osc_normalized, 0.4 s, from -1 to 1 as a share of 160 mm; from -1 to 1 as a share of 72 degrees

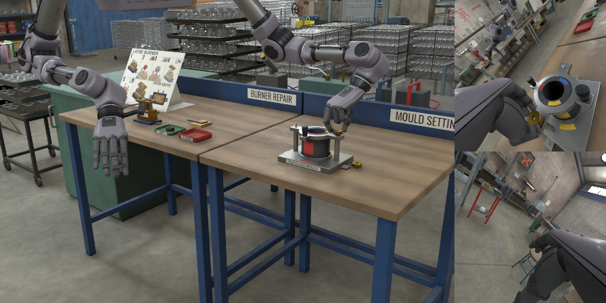R 283 -264 142, 26 -13 -95, 87 -40 30, 96, tips 15 -12 123, 26 105 124, 5 106 125, -16 106 122, -40 102 103. L 397 412 127, 0 0 -100, 37 93 0, 25, tips 15 -25 124, 22 -66 125, 5 -64 124, -12 -43 56, -28 -40 51. Base. Camera 1282 -689 552, -75 57 -33, 61 79 -4

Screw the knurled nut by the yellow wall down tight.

[0.000, 0.000, 0.000, 0.000, 0.000, 0.000, -1.00, 0.000, 0.000, 0.000, 0.000, 0.000, 0.000, 0.000, 0.000, 0.000, 0.000, 0.000, 0.000, 0.000, 0.000, 0.000, -0.002, 0.006, -0.004, 0.004, 0.000, 0.581, 0.19, 0.001, 0.060, 0.004, 0.007, -0.041, 0.000, 0.000, -0.054, 0.006, -0.001, 0.010, 0.037, -0.001, 0.013, 0.032, 0.000, 0.000, 0.000]
